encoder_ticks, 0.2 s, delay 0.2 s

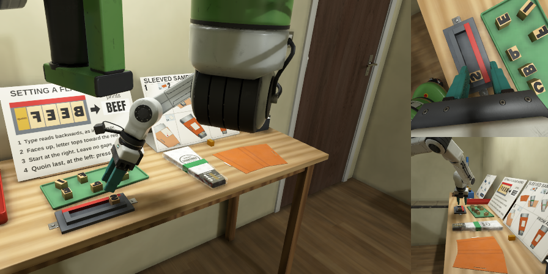R joints 74 97 -124 114 -82 30 -29, 719 -54 75, 26 40 -88, 84 -54 0, 42. Torso joints 418. Base. Camera 109 411 539, 50 -77 -39, -82 -56 6
2886,3152,639,3347,1117,2385,1719,42,418,0,0,2048

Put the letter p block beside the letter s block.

2854,3142,707,3377,808,2447,2294,42,419,0,0,2048
